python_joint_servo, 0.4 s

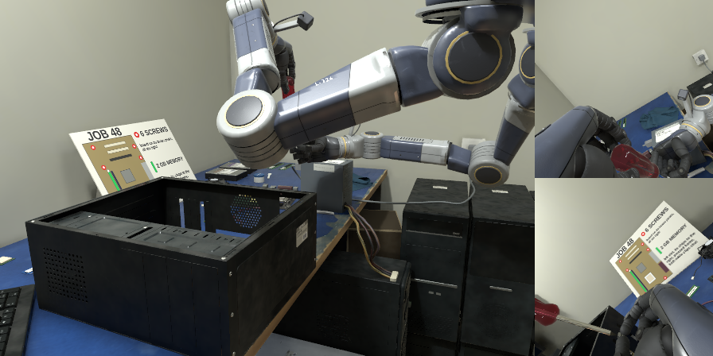R joints 31 38 -56 70 115 -40 4, 590 17 224, -12 99 -4, 99 12 1, 0, tips 18 36 106, 19 53 108, 7 44 68, -10 42 60, -22 41 54. L joints 37 74 -47 86 92 -72 -18, 554 77 390, 16 -39 -91, -48 77 -42, 23, tips 15 -29 124, 21 -68 125, 3 -66 125, -13 -62 121, -28 -65 109. Torso joints 669. Base. Camera -177 801 411, 72 -65 -24, -67 -74 -2
right.servo_j([0.542, 0.659, -0.974, 1.221, 2.000, -0.697, 0.071])
right.gripper.move(0.000)
right.move_thumb(0.018, 0.036, 0.106)
right.move_index(0.019, 0.053, 0.108)
right.move_middle(0.007, 0.044, 0.068)
right.move_ring(-0.010, 0.042, 0.060)
right.move_little(-0.022, 0.041, 0.054)
left.servo_j([0.651, 1.294, -0.823, 1.507, 1.597, -1.264, -0.316])
left.gripper.move(0.023)
left.move_thumb(0.015, -0.029, 0.124)
left.move_index(0.021, -0.068, 0.125)
left.move_middle(0.003, -0.066, 0.125)
left.move_ring(-0.013, -0.062, 0.121)
left.move_little(-0.028, -0.065, 0.109)
torso.move(0.669)
base.move(0.000, 0.000, 0.000)

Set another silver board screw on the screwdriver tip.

right.move_thumb(0.018, 0.039, 0.105)
right.move_index(0.019, 0.050, 0.106)
right.move_middle(0.007, 0.044, 0.067)
right.move_little(-0.021, 0.041, 0.054)
left.servo_j([0.648, 1.287, -0.827, 1.509, 1.591, -1.258, -0.316])
left.gripper.move(0.008)
left.move_thumb(0.019, -0.067, 0.106)
left.move_index(0.020, -0.044, 0.115)
left.move_middle(0.005, -0.053, 0.119)
left.move_ring(-0.013, -0.063, 0.121)
left.move_little(-0.028, -0.066, 0.109)
base.move(0.000, 0.000, 0.001)
